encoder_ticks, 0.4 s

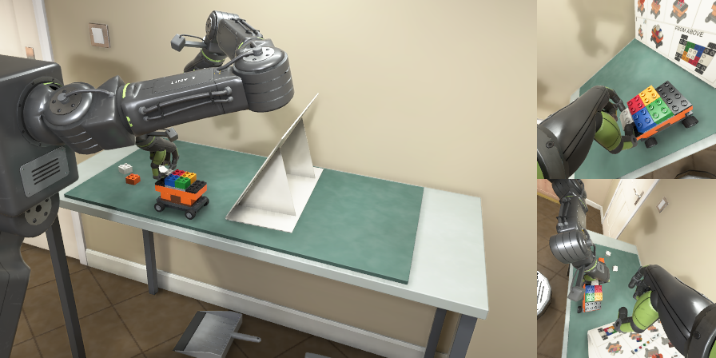R joints 127 67 -113 112 117 -60 -16, 431 -231 335, 0 0 -100, 56 83 0, 25, tips 17 19 107, 16 75 107, 7 43 74, -10 40 66, -22 39 59. L joints 60 -1 -82 93 23 -96 84, 441 -120 106, 0 -1 -100, -100 3 0, 16, tips 17 -26 106, 17 -68 108, 6 -45 62, -10 -43 56, -22 -41 51. Torso joints 460. Base. Camera -550 -770 693, 84 29 -45, 35 -94 4
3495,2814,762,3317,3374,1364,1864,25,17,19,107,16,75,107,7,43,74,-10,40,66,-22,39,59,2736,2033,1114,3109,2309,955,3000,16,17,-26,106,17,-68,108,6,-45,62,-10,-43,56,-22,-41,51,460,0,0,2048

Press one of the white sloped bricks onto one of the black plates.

3495,2814,762,3317,3375,1364,1864,25,16,19,107,16,75,107,7,44,73,-10,40,66,-22,39,59,2737,2032,1116,3111,2311,951,2999,1,17,-33,104,18,-61,105,6,-45,62,-10,-44,56,-21,-41,51,460,0,0,2048
